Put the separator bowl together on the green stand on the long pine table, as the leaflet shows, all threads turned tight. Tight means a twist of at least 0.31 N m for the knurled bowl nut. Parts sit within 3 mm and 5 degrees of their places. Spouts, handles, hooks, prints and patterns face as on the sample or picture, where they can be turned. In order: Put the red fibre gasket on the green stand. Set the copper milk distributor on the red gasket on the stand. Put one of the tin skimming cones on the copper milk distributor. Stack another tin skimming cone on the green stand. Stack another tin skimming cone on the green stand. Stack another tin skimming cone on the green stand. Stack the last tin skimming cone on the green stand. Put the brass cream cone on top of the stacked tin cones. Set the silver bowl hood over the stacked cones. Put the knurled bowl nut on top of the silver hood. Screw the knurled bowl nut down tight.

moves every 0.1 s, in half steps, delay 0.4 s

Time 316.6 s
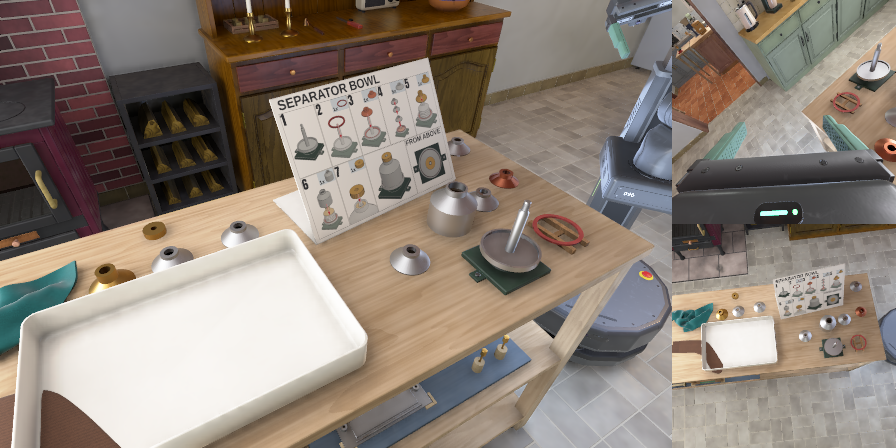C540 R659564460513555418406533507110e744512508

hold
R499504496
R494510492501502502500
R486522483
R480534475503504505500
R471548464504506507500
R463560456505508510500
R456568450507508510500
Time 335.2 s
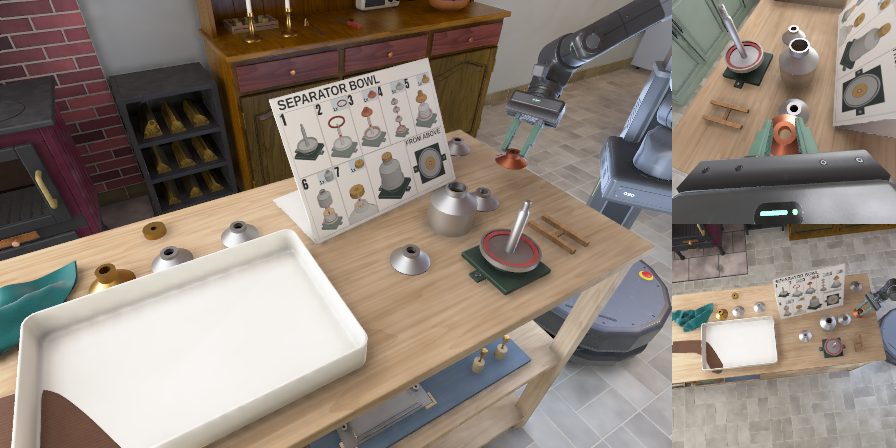C540 R595615444458573446421500561031e698522491

R479450415498488501500
R479452413498488501500
R479458415499488502500
R479466415500490500500
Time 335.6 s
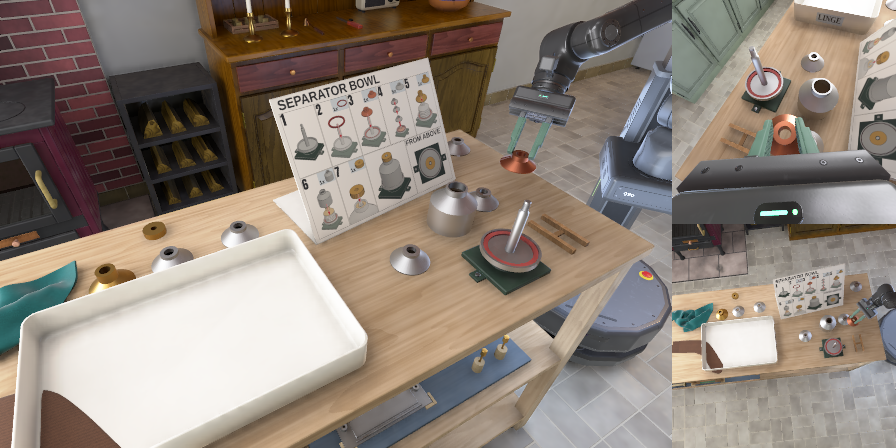C540 R590605425463574443416499554031e694525484

R478474417498490499500
R481486422498492501500
R483498430498492501500
R488504447499494502500
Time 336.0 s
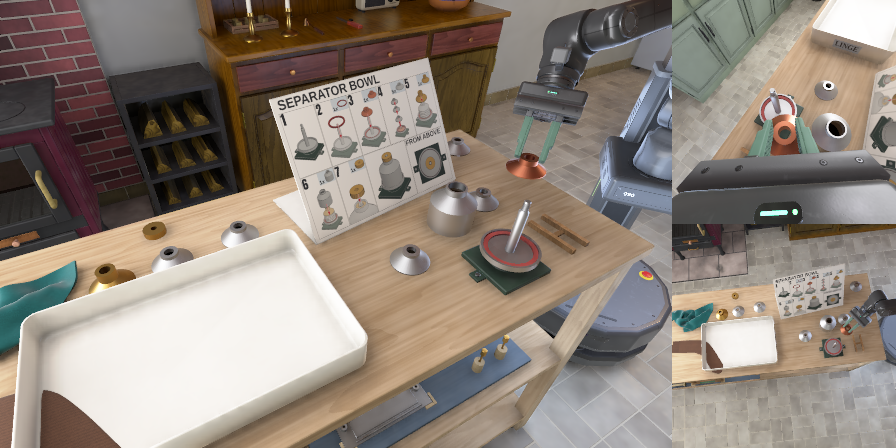C540 R584597405469574440411500546031e687532475

R492506462499496502500
R497504480
R499504496
R502500501
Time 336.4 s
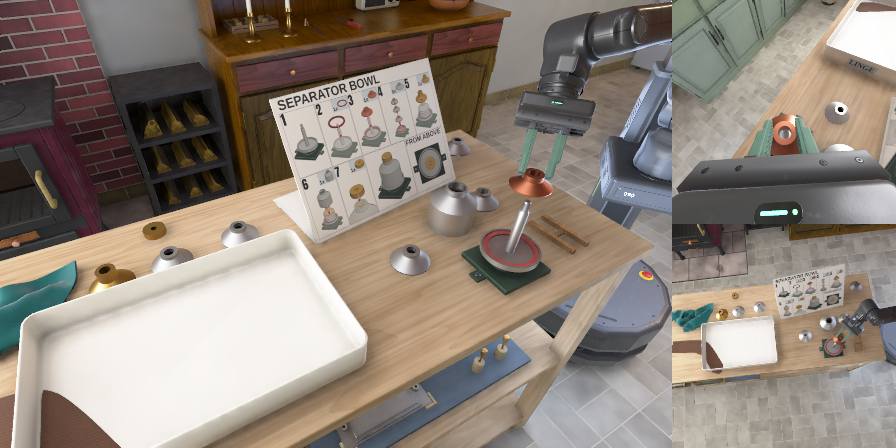C540 R580597390472573438409500541031e680540466

hold
hold
hold
hold
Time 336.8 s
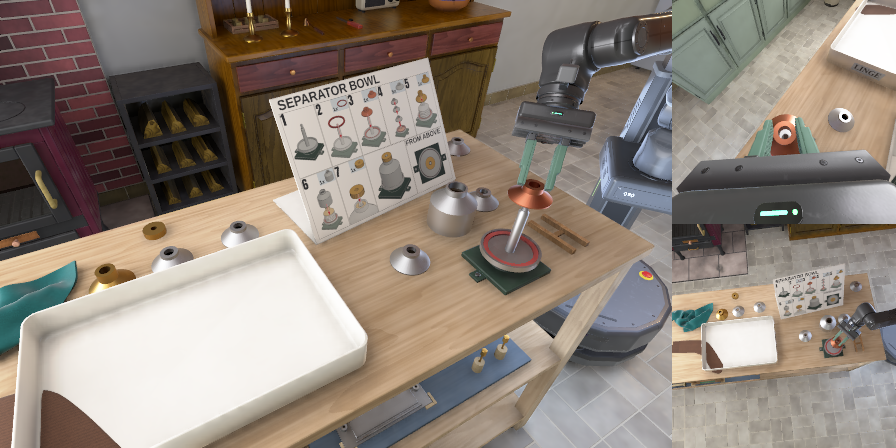C540 R579598387472573437408499540031e679542465

hold
R503494503
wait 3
R504502501
R504510501
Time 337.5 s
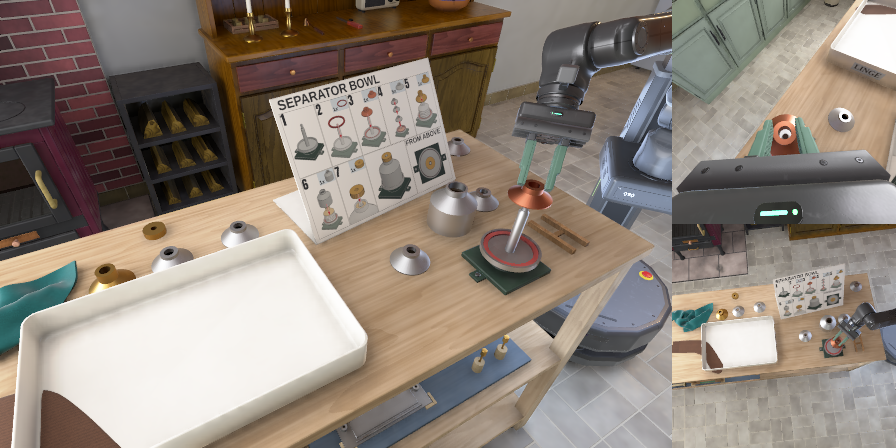C540 R579598387472573437408499540031e679542465

R504522501
R504532501
R504536501
R504534501
R503534503
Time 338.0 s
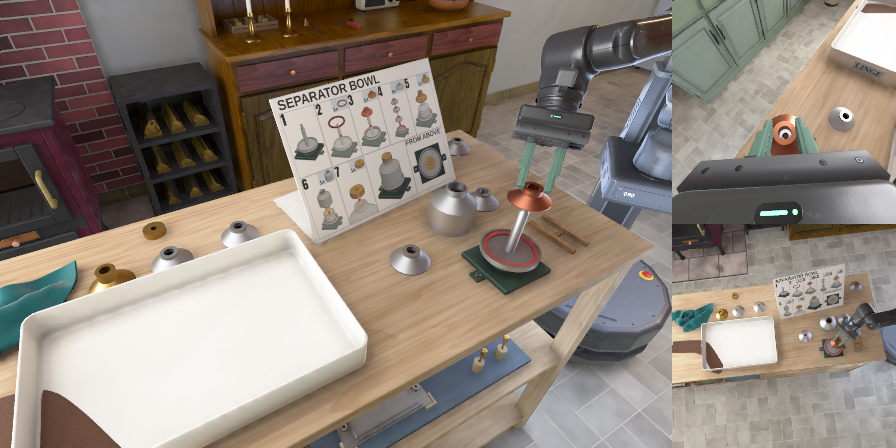C540 R579601387472573437408499540031e679542464

R503536503
R503542503501500498500
R504550501
R504556501
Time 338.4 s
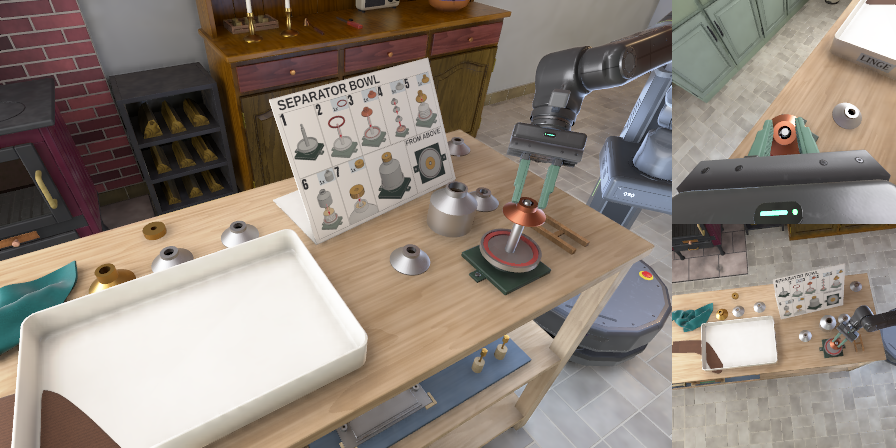C540 R579609387472573437408499540031e678544464

R504556501
R503542503
R501530502500500500529
R502518501
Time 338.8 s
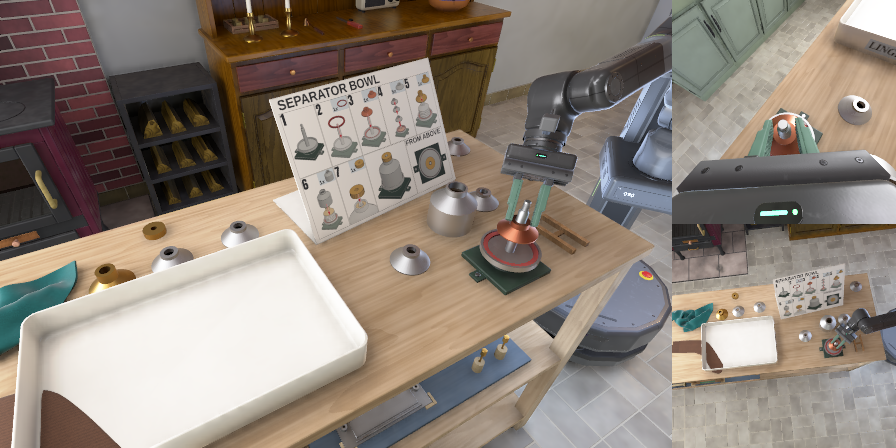C540 R579621387472573438408500540031e676547462

R504508501
hold
hold
hold
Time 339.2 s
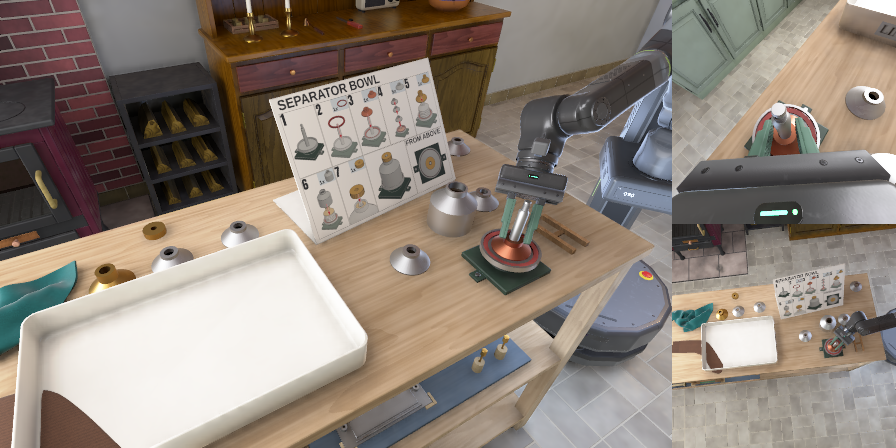C540 R579629387473573438408500540037e674549461

hold
R502498501
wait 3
R505494506
R507488512
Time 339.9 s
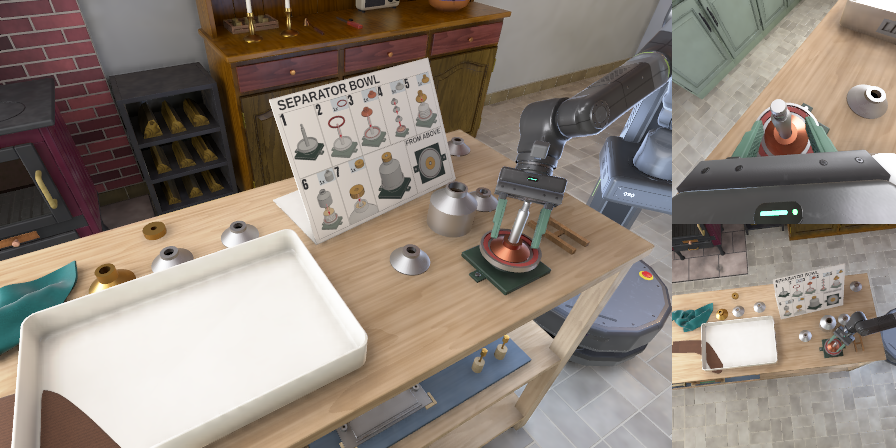C540 R580629387473573438408500540060e674549461

R509478519
R513474527
R517470540
R518468553499502502500
R516474567498506501500
R515484579498508499500
